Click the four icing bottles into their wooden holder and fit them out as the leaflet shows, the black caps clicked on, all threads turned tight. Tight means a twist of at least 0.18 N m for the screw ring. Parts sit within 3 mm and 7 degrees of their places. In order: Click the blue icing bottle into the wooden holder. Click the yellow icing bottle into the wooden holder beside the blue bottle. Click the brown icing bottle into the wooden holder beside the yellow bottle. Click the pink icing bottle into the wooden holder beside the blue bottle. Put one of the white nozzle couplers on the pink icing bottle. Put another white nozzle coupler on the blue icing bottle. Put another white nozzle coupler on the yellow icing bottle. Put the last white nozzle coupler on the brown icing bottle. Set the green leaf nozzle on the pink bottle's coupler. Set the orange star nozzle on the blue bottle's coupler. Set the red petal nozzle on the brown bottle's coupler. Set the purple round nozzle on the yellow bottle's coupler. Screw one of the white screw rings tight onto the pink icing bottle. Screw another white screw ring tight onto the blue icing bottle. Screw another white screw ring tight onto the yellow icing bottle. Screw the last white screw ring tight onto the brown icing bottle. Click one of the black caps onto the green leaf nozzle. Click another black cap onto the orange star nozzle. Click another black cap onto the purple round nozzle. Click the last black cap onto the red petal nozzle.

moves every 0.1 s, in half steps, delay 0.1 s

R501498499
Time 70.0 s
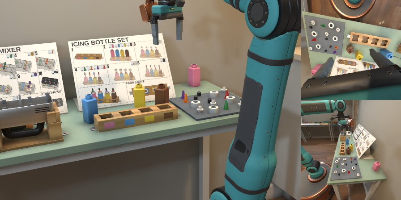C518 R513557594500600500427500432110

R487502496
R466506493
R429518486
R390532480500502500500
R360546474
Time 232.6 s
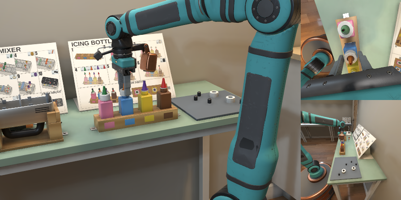C518 R473598574500600499441501581044

R501498499501352501500
R501498499501352501500
R501498499501352501500
R501498499500352500500
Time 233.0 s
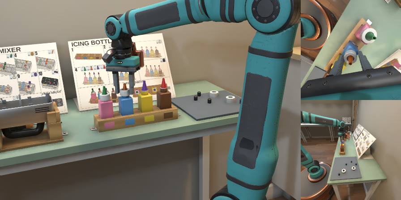C518 R473598574500600500403500522044

R501498499500352500500
R501498499500352500500
R501498499499352501500
R503498500499352501500
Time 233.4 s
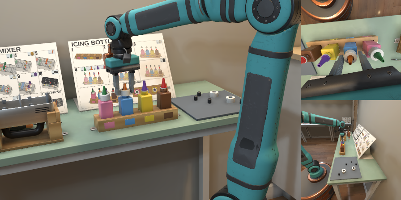C518 R473598574501600500423501436044

R503498500499352501500
R501498499500352500500
R501496499500350500500
R501498499500350500500
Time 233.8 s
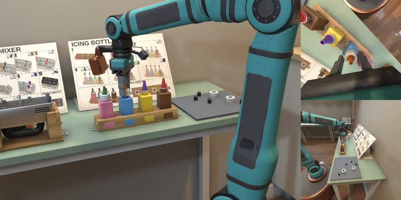C518 R473598574500600500484500401044

R501498499500352500500
R501498499500352500500
R501498499500356500500
R501498499500370500500
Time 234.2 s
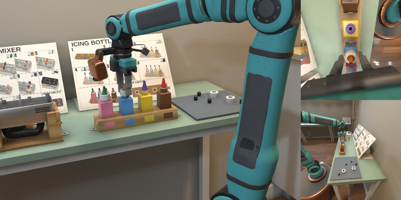C518 R473598574500600500562500421044

R501498499500394500460
R501498499500432500460
R501498499499466499464
R500498500499488499500
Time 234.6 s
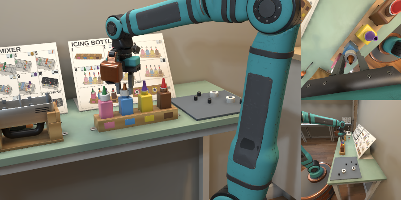C518 R473598574500600501597501474035

R500498500500502500500
R500498500500526500500
R500498500500556500500
R500498500500592500500
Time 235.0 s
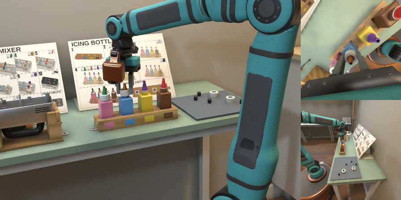C518 R473598574500600500597500477035

R500498500500622500500
R500498500500640500500
R500498500500648500500
R500498500500650500500
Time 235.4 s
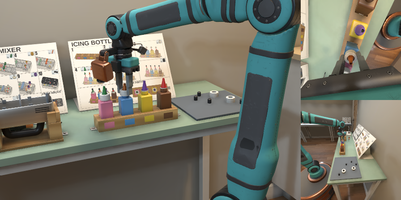C518 R473598574500600500562500421035

R500498500500650500500
R500498500500650500500
R501498499500650500500
R501498499500650500500
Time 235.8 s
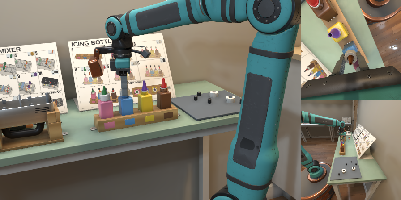C518 R473598574500600500495500400035

R501498499500652500500
R501498499500650500500
R501498499500650500500
R501498499500648500500
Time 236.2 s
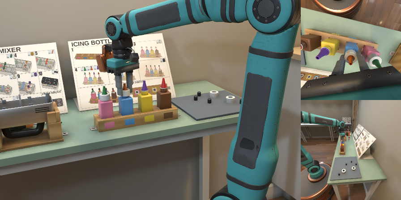C518 R473598574500600500423501437035

R501498499500648500500
R501498499500648500500
R500498500500648500500
R499498499500648500500
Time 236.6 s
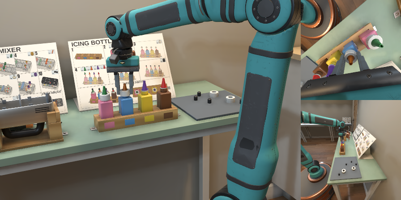C518 R473598574501600500401501513035

R499500499500648500500
R499500499501648501500
R499500499501650501500
R500500500500650500500
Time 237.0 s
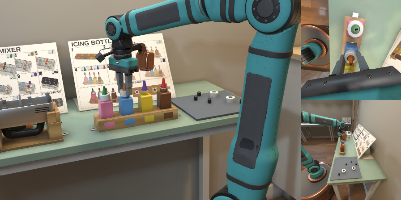C518 R473599574500600500451501587035

R500500500500646500500
R500500500500628500500
R500500500500606500500
R500498500500568500500
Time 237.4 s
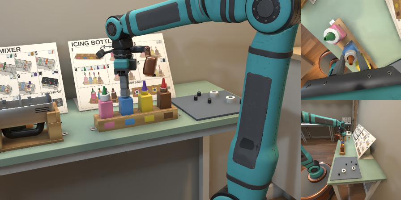C518 R473599574500600499526501597035

hold
hold
hold
hold
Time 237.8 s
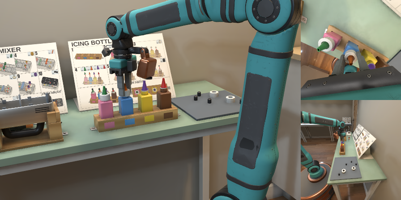C518 R473599574500600499546501589035

R500498500501500499510
R500498500501500499509
hold
hold
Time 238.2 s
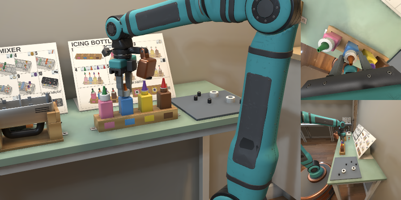C518 R473599574500600499547500588044

R501498499501496501500
R501498499501474501500
R501498499500444500500
R501498499500408500500
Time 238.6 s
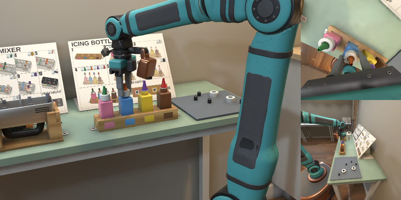C518 R473599574500600500541500591044

R501498499500380500500
R501498499500362500500
R501498499500354500500
R501498499500352500500
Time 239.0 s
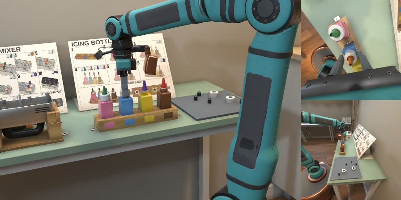C518 R473599574500600500469500595044

R501498499500352500500
R501498499500352500500
R501498499500352500500
R501498499500352500500
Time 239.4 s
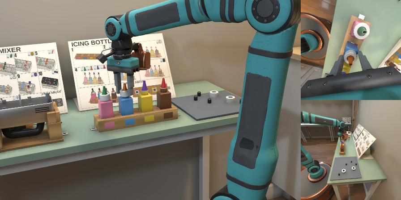C518 R473599574501600500409501542044

R501498499499352501500
R501498499499352501500
R501498499500352503500
R501498499501352501500
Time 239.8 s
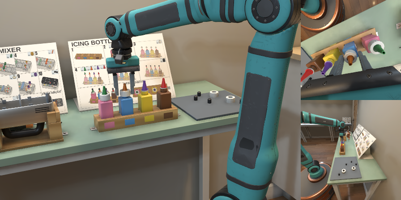C518 R473599574501600500404501472044

R501496499501352501500
R501496499500352500500
R501498499500352500500
R503498500500352500500
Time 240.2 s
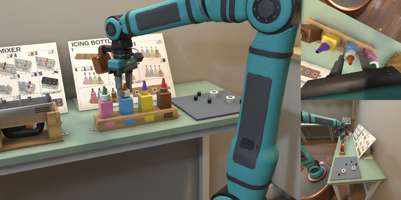C518 R473599574500600501455501411044

R503498500499352501500
R501498499499352501500
R501498499500352500500
R501498499500352500500
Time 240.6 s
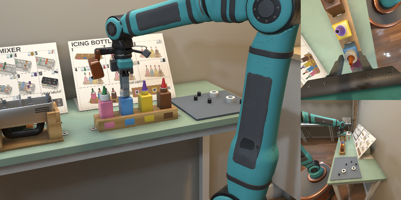C518 R473599574500600500544500410044

R501498499500356500500
R500498500500372500500
R500498500500394500460
R501498499500432500460
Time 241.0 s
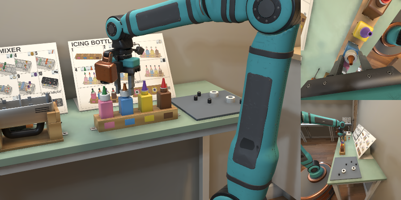C518 R473599574499600500593501463035

R500498500500464500465
hold
R500498500500502500500
R500498500500528500500
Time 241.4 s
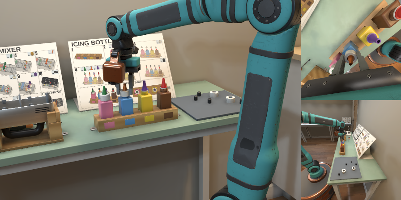C518 R473599574499600500598501479035

R500498500500556500500
R500498500500594500500
R500498500500622500500
R500498500500640500500
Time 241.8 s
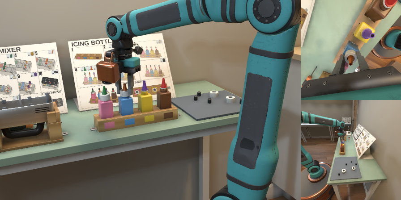C518 R473599574500600500581501442035

R500498500500648500500
R500498500500650500500
R500498500500650500500
R500498500500650500500
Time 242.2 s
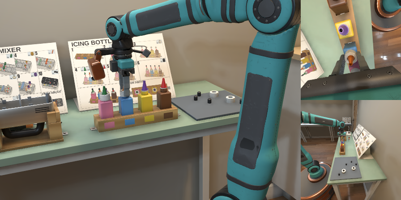C518 R473599574500600501515501401035

R500498500500652500500
R500498500500652500500
R500498500500652500500
R500498500500650500500
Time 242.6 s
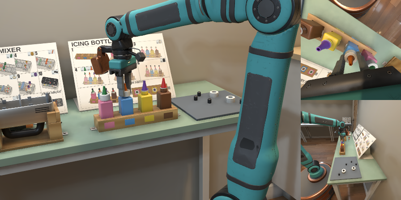C518 R473599574500600500446501416035

R500500500500650500500
R500500500501650501500
R500500500501652501500
R500500500501652501500
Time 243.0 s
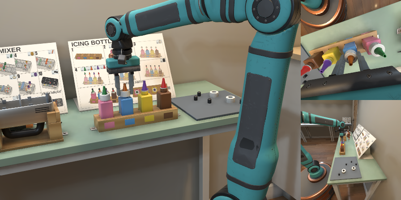C518 R473599574501600500402501482035

R500500500500652500500
R500500500500650500500
R500500500501650501500
R500500500501650501500
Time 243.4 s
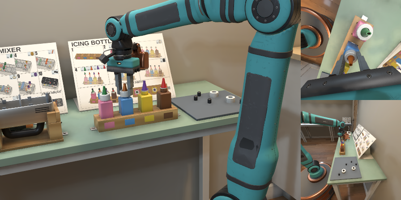C518 R473599574501600499420501560035

R500500500501652501500
R500500500500652500500
R500500500500648500500
R500500500500632500500
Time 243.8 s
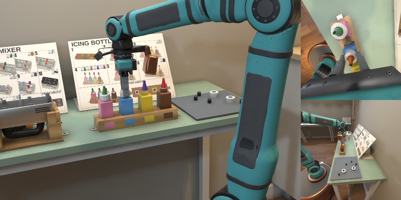C518 R473599574500600499489501599035

R500500500501608499500
R500500500501572499500
hold
hold
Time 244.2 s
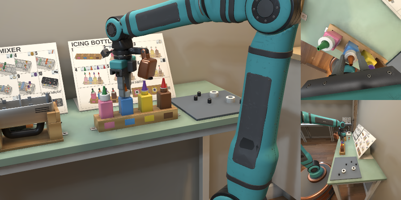C518 R473599574500600499544501590035

hold
hold
hold
R500498500501502501510
R500498500501502501509
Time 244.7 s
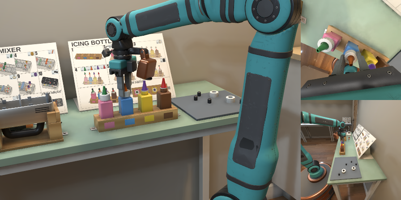C518 R473599574500600499547501588036

hold
R501498499
R501498499500486500500
R501498499500462500500
R501498499500426500500
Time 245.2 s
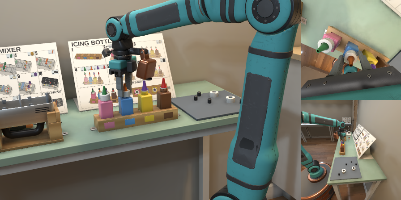C518 R473599574500600500546501589044

R501498499500394500500
R501498499500370500500
R501498499500358500500
R501498499501352501500
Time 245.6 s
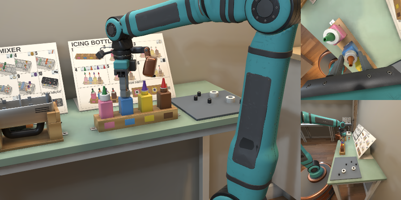C518 R473599574500600499499501600044

R501498499501352501500
R501498499501352501500
R501498499500352500500
R501498499500352500500
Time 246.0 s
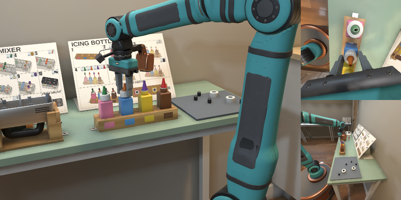C518 R473599574500600500420500560044

R501498499500352500500
R501496499501352501500
R501496499501352501500
R501498499501352501500
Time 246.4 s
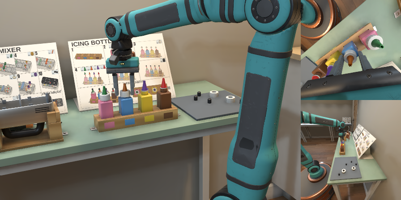C518 R473599574501600500402501483044

R501498499500352500500
R503498500500352500500
R503498500500352500500
R503498500499352501500
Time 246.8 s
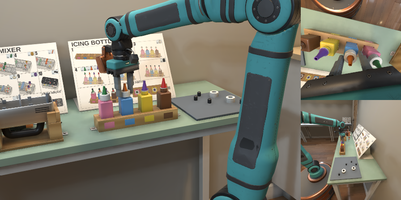C518 R473599574501600500437501422044

R501498499499352501500
R501498499499352501500
R501498499500352500500
R501498499500352500500
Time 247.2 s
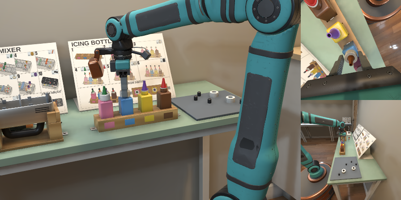C518 R473599574500600500524500403044

R501498499500352500500
R501498499500362500500
R501498499500380500500
R501498499500412500460
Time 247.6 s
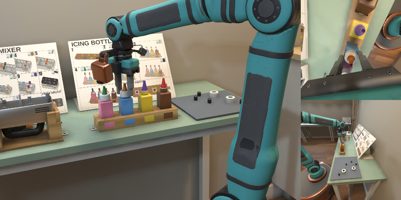C518 R473599574500600500586501450044

R500498500500450500460
R500498500500478500464
hold
R500498500500514500500
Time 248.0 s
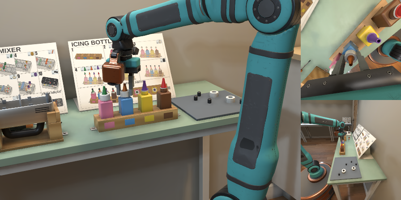C518 R473599574500600500597500477035

R500498500500542500500
R500498500500578500500
R500498500500610500500
R500498500500632500500
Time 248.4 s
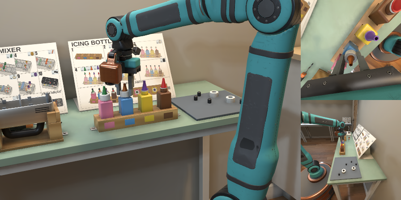C518 R473599574500600500593500462035

R500498500500644500500
R500498500500648500500
R500498500500650500500
R500498500500650500500
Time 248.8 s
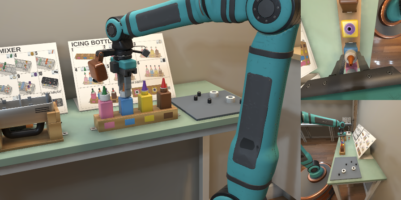C518 R473599574500600500533500406035

R500498500500650500500
R500498500500650500500
R501498499500650500500
R501498499500650500500
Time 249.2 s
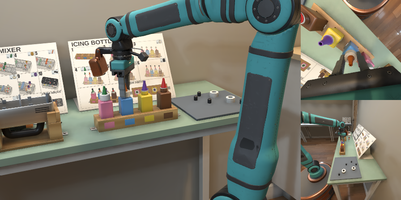C518 R473599574500600500464501407035

R501498499500650500500
R500498500500648500500
R500498500501648501500
R500498500501646501500
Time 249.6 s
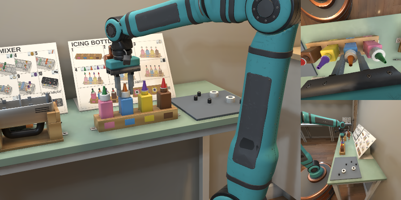C518 R473600574501600500407501464035

R500498500501648501500
R500498500501648501500
R500498500501648501500
R500498500501646501500
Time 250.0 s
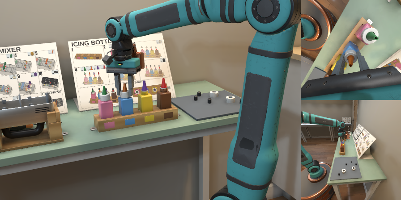C518 R473600574501600500410501543035

R500498500500636500500
R499498499500620500500
R499498499500588500500
R500498500500550500500
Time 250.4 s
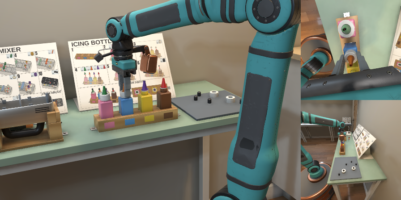C518 R473600574500600500470500595035

hold
hold
hold
R501498499500504500510
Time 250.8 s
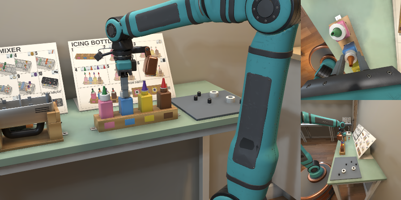C518 R473600574500600500484500599035

hold
hold
R501498499
hold
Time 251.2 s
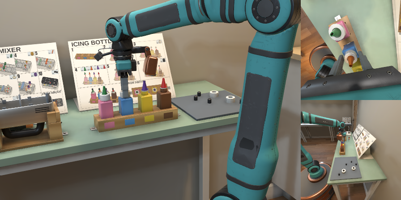C518 R473600574500600500485500599045

hold
R501476499
R503452500
R514428508500492500500
R532420521500482500500
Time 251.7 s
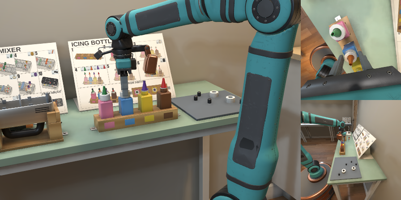C518 R473596574500600500485500599045

R564428546500458500500
R597442569500438500500
R622462586500418500500
R635478595500408500500
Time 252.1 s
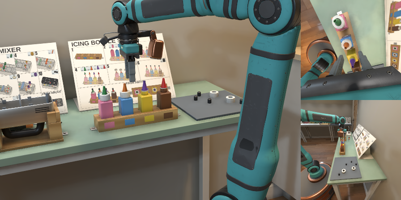C518 R480586580500600500468500595045

R638492598501402499500
R640502599501402499503
R642510599501400499500
R642516599503400500500
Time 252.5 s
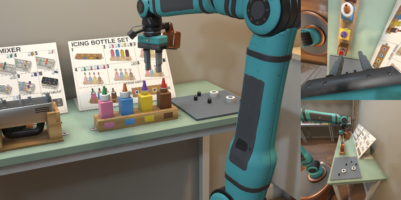C518 R502583595500600499426500567045

R642522599503400500500
R641526598503400500500
R639532597503402497500
R638538598503400497500
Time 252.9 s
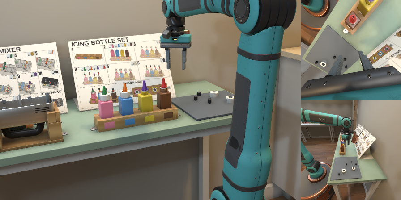C518 R524586611499600499402499518048

R637544597503400497500
R635552595501400499500
R628564589501404499500
R616574581501408499500
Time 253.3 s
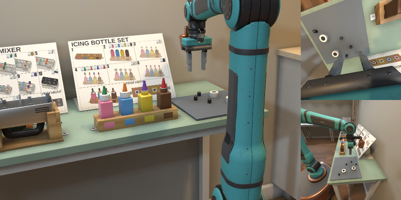C518 R548594628500600500409500458048

R590580562501426499500
R562576542501444499500
R533564520501468499500
R514548508
